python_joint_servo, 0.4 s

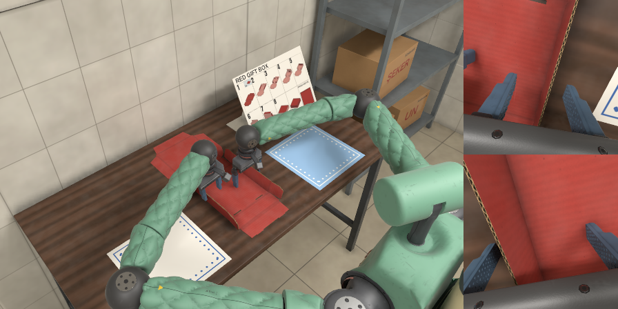R joints 95 37 -94 109 -87 89 -107, 726 -82 16, 0 -2 -100, 3 100 -2, 109. L joints 94 42 -86 110 97 -88 66, 724 105 73, 0 -12 -99, 3 99 -12, 60. Torso joints 456. Base. Camera -81 777 1214, 53 -51 -68, -70 -72 0
right.servo_j([1.662, 0.645, -1.636, 1.897, -1.523, 1.556, -1.861])
right.gripper.move(0.109)
left.servo_j([1.640, 0.735, -1.502, 1.919, 1.694, -1.544, 1.158])
left.gripper.move(0.060)
torso.move(0.456)
base.move(0.000, 0.000, 0.000)

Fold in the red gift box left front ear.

right.servo_j([1.664, 0.633, -1.651, 1.892, -1.533, 1.571, -1.853])
right.gripper.move(0.110)
left.servo_j([1.657, 0.849, -1.502, 2.077, 1.720, -1.550, 1.205])
left.gripper.move(0.063)
torso.move(0.454)
